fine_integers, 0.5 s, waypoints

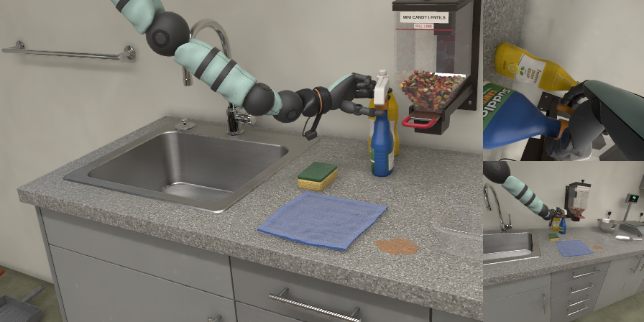R 591 360 1080, 95 26 -18, -21 95 22, 73, tips 15 3 124, 24 91 125, 5 91 125, -11 40 66, -27 37 59. Base. Camera 1143 -1011 1551, -54 75 -38, 83 55 -10
59081,36034,108002,-294,17696,3587,7339,1524,261,12426,2450,9062,12521,500,9138,12543,-1127,3969,6606,-2695,3716,5949,0,0,0

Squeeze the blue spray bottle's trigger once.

59062,35725,107893,-522,17753,3529,4359,1544,1172,12432,2313,7506,12528,500,8218,12469,-1135,3967,6616,-2715,3711,5958,-2,-1,0
